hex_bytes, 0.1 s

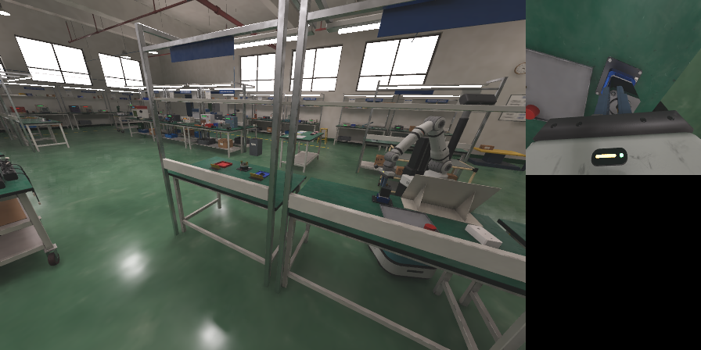R 952 542 1237, 0 100 -1, 4 1 100, 13. Base. Camera 1492, 1 37 93, 100 -3 0

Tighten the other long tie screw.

7FB7E58088017FC53FCB8800800800
